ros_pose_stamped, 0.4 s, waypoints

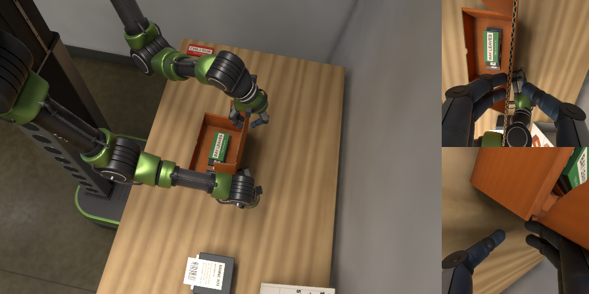R 587 -73 48, -8 70 -70, -49 59 64, 26, tips 0 -22 145, 12 21 146, -12 21 147. L 549 1 298, 2 1 -100, 100 0 2, 18, tips 0 17 144, 12 -18 146, -12 -18 146. Base. Camera 561 -511 1200, -7 42 -91, 98 22 2
right_pose: {position: {x: 0.5867, y: -0.0730, z: 0.0476}, orientation: {x: -0.251, y: 0.889, z: 0.379, w: 0.062}}
right_gripper: {position: 0.0258}
right_thumb: {thumb_x: 0.0000, thumb_y: -0.0220, thumb_z: 0.1452}
right_index: {index_x: 0.0115, index_y: 0.0207, index_z: 0.1463}
right_middle: {middle_x: -0.0115, middle_y: 0.0211, middle_z: 0.1467}
left_pose: {position: {x: 0.5490, y: 0.0006, z: 0.2976}, orientation: {x: 0.708, y: 0.706, z: 0.010, w: 0.006}}
left_gripper: {position: 0.0182}
left_thumb: {thumb_x: 0.0000, thumb_y: 0.0172, thumb_z: 0.1445}
left_index: {index_x: 0.0115, index_y: -0.0181, index_z: 0.1462}
left_middle: {middle_x: -0.0115, middle_y: -0.0181, middle_z: 0.1462}
base: {forward: 0.0000, left: 0.0000, turn_left: 0.000}

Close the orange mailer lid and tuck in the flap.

right_pose: {position: {x: 0.5863, y: -0.0733, z: 0.0475}, orientation: {x: -0.254, y: 0.888, z: 0.379, w: 0.061}}
right_gripper: {position: 0.0263}
right_thumb: {thumb_x: 0.0000, thumb_y: -0.0220, thumb_z: 0.1449}
right_index: {index_x: 0.0115, index_y: 0.0211, index_z: 0.1464}
right_middle: {middle_x: -0.0115, middle_y: 0.0216, middle_z: 0.1463}
left_pose: {position: {x: 0.5480, y: 0.0001, z: 0.2863}, orientation: {x: 0.708, y: 0.706, z: 0.013, w: 0.009}}
left_gripper: {position: 0.0000}
left_thumb: {thumb_x: 0.0000, thumb_y: -0.0025, thumb_z: 0.1367}
left_index: {index_x: 0.0115, index_y: -0.0009, index_z: 0.1400}
left_middle: {middle_x: -0.0115, middle_y: -0.0002, middle_z: 0.1401}
base: {forward: -0.0001, left: 0.0000, turn_left: 0.000}
